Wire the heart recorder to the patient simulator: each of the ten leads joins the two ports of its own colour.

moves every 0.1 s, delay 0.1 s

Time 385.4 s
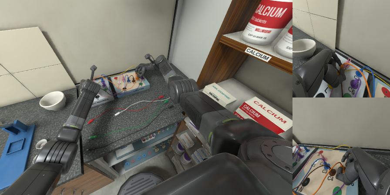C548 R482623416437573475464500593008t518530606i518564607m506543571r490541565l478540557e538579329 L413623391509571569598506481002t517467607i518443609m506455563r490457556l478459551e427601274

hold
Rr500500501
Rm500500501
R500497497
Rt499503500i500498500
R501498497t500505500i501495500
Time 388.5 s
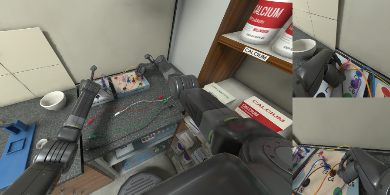C548 R482623417436573476464499593000t519540605i520550606m507544564r490541557l479541552e537573333 L412623392509571569598506481002t517467607i518443609m506455563r490457556l478459551e427601275

hold
Rr500501499
Rr500501499
hold
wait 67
R500506498e501514497
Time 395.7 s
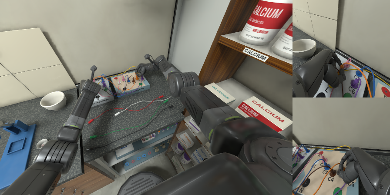C548 R482623417436573476464499593000t519540605i520550606m507545563r490543556l478542551e537572333 L412623392509571569598506481002t517467607i518443609m506455563r490457556l478459551e427601275

R499502497e501523494
R499504497
R499506496t503523483
R498508496
R498510496
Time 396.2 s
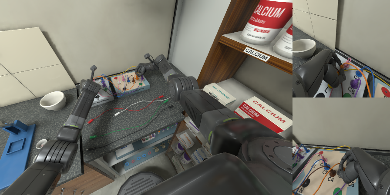C548 R482623417436573476464499593000t519540606i520550607m507545563r490543556l478542551e538577331 L412623392509571569598506481002t517467607i518443609m506455563r490457556l478459551e427601275

R499511496
R500512496e500494502
Re499490503
Re498489503
Re500503499
